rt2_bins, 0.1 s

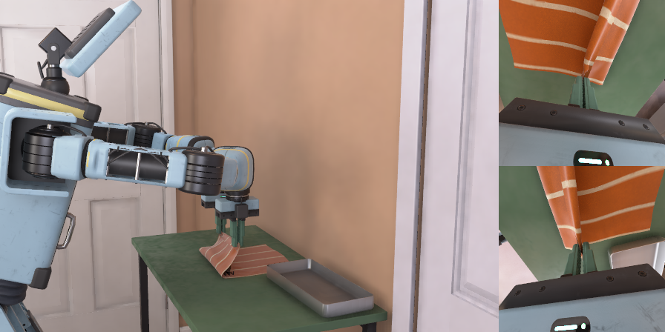R 528 -97 90, 0 0 -100, 100 1 0, 6. L 541 96 74, -1 -1 -100, -100 0 1, 2. Base. Camera 1 -1653 579, 34 93 -17, 94 -34 0

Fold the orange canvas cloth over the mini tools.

0 136 128 119 128 128 128 243 131 128 118 128 128 128 255 128 128 128
